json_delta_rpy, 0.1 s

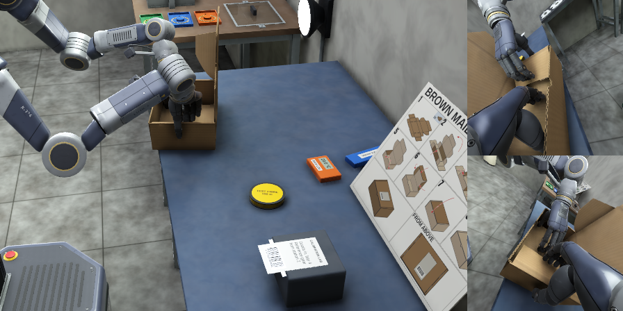R 532 -67 880, 1 2 -100, 17 99 3, 61, tips 15 9 124, 21 85 125, 4 85 125, -13 85 122, -27 87 109. L 516 77 835, 1 -2 -100, -30 95 -3, 96, tips 15 11 123, 21 -106 124, 4 -107 125, -12 -107 122, -28 -105 102. Base. Camera 506 -1357 1638, 11 83 -55, 99 -12 0

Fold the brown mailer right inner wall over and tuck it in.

{"right": {"position": {"x": 0.2, "y": 0.5, "z": -3.9}, "rotation": {"roll": -0.3, "pitch": 0.0, "yaw": 0.0}}}
